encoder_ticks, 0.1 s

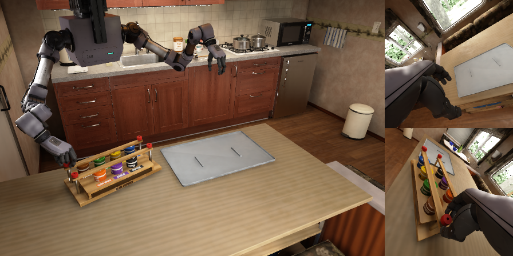R joints 20 33 88 59 -83 -46, 539 -401 966, 1 -1 -100, 68 74 0, 31, tips 15 24 125, 22 70 125, 5 69 125, -11 40 66, -27 38 59. L joints 34 44 109 45 -101 14, 539 459 1214, 0 0 -100, -100 -1 0, 66, tips 15 -6 125, 24 -88 125, 5 -87 126, -11 -40 66, -27 -38 59. Torso joints 789. Base. Camera 1632 -601 1673, -68 56 -48, 63 78 1
2279,2421,3055,2719,1108,1528,31,15,24,125,22,70,125,5,69,125,-11,40,66,-27,38,59,2440,2552,3293,2558,894,2206,66,15,-6,125,24,-88,125,5,-87,126,-11,-40,66,-27,-38,59,789,0,0,2048

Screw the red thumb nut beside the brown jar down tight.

2402,2393,2889,2778,934,1215,27,15,27,125,23,67,125,5,66,125,-11,40,65,-27,38,59,2440,2552,3293,2558,894,2206,66,15,-6,124,25,-88,125,5,-88,125,-12,-40,65,-27,-38,59,789,0,0,2048
